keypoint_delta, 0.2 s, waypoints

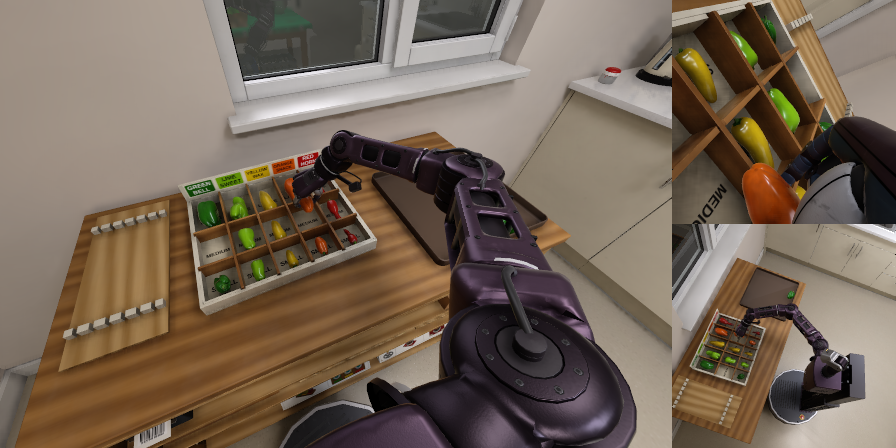R -79 486 503, -13 95 29, -91 0 -42, 19, tips 13 18 104, 12 60 105, 5 38 53, -9 36 47, -18 35 42. Base. Head -34 49. Camera 583, 0 75 66, 100 0 0

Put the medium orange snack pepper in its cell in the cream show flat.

R504501503485501493512500505t501512497i502488497m500500500r500500500l500500500 B500498500
